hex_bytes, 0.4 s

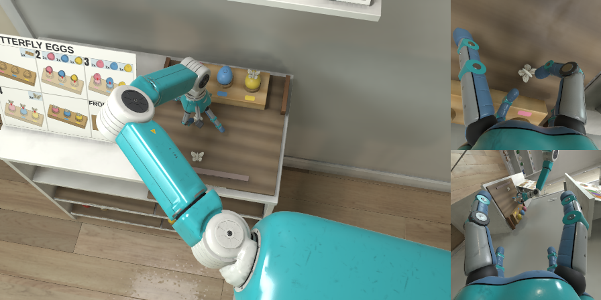R 551 839 424, -94 29 16, 4 -38 92, 126, tips 0 -73 123, 72 0 123, 0 72 123, -72 0 123. L -66 1176 622, 1 100 -1, -59 -1 -80, 40, tips 0 27 111, 92 0 112, 0 -26 111, -90 0 114. Base. Camera 1221, 1 92 40, 100 -1 0

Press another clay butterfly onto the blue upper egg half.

8008008008008008000008008008008008008008008008008008008007FA803826800800800AFD800800800800800800800800800800800800800800800
